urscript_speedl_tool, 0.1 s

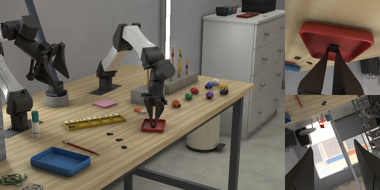R -282 425 1581, 81 53 -26, 42 -21 88, 75. L 44 616 1679, -12 81 -57, 98 0 -21, 14. Camera 635, 0 29 96, 100 0 0

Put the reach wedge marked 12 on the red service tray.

speedl(in_tool([0.000, 0.000, 0.000, 0.00, 0.00, 0.00]), a=5) # right
rq_move(0) # right
speedl(in_tool([0.000, 0.000, 0.000, 0.00, 0.00, 0.00]), a=5) # left
rq_move(156) # left
